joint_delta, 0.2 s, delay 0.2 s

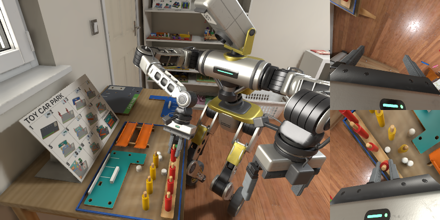R joints 102 14 -109 102 -105 67 83, 460 9 92, 37 7 -93, 17 -98 0, 21. L joints 108 46 -96 66 99 -102 69, 531 348 240, 0 0 -100, -75 66 0, 110. Torso joints 286. Base. Camera 901 355 613, -64 -57 -51, -67 74 2

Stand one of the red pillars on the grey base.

R547641487624501521530479 L500500500501500500501500 B500500500
